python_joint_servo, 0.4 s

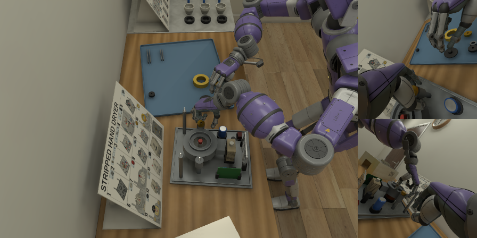R joints 88 45 -82 129 5 -41 64, 478 38 131, 40 41 -82, 58 58 57, 12, tips 15 33 124, 23 60 126, 6 60 126, -10 41 66. L joints 98 56 -71 115 60 -68 21, 524 175 111, 2 17 -98, -82 57 8, 44, tips 15 -19 125, 24 -76 126, 6 -80 126, -10 -40 66. Torso joints 393. Base. Camera 611 904 1027, 1 -63 -78, -100 0 -1
right.servo_j([1.535, 0.786, -1.431, 2.245, 0.089, -0.716, 1.119])
right.gripper.move(0.012)
right.move_thumb(0.015, 0.033, 0.124)
right.move_index(0.023, 0.060, 0.126)
right.move_middle(0.006, 0.060, 0.126)
right.move_ring(-0.010, 0.041, 0.066)
left.servo_j([1.704, 0.981, -1.241, 2.005, 1.052, -1.190, 0.363])
left.gripper.move(0.044)
left.move_thumb(0.015, -0.019, 0.125)
left.move_index(0.024, -0.076, 0.126)
left.move_middle(0.006, -0.080, 0.126)
left.move_ring(-0.010, -0.040, 0.066)
torso.move(0.393)
base.move(0.000, 0.000, 0.000)

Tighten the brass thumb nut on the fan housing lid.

right.servo_j([1.537, 0.786, -1.431, 2.246, 0.091, -0.718, 1.118])
left.servo_j([1.692, 0.953, -1.229, 1.962, 1.080, -1.158, 0.353])
left.gripper.move(0.036)
left.move_thumb(0.015, -0.021, 0.125)
left.move_index(0.023, -0.071, 0.126)
left.move_middle(0.006, -0.074, 0.125)
